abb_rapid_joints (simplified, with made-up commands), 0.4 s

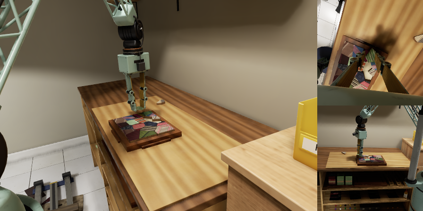R joints -47 35 106 1 38 -60, 533 548 890, -1 1 -100, 96 28 0, 39. Torso joints 35. Base. Camera 234 -412 1230, 37 87 -33, 91 -41 -7
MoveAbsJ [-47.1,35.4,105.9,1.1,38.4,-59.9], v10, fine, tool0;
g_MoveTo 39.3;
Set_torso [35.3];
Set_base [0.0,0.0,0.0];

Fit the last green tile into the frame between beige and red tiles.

MoveAbsJ [-41.3,33.3,110.8,0.3,35.9,-97.1], v300, fine, tool0;
g_MoveTo 0.6;
